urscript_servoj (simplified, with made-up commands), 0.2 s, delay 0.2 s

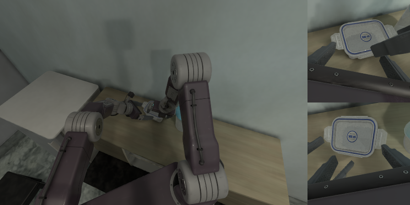R joints 15 42 122 136 11 65, 481 -260 103, 43 3 -90, -50 -82 -27, 110. L joints -25 75 59 71 36 69, 543 -203 82, 16 -70 -70, -98 -20 -2, 110. Torso joints 777. Camera 13 -31 820, 59 -25 -76, -39 -92 0
right: servoj([0.2539, 0.7246, 2.1314, 2.3749, 0.1965, 1.1295])
right: rq_move(0)
left: servoj([-0.4413, 1.3166, 1.0329, 1.2460, 0.6364, 1.2055])
left: rq_move(0)
set_torso([0.777])

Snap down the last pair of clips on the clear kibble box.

right: servoj([0.2391, 0.8486, 2.0836, 2.6097, 0.2570, 0.9024])
left: servoj([-0.4516, 1.4248, 0.9529, 1.2828, 0.6253, 1.1606])
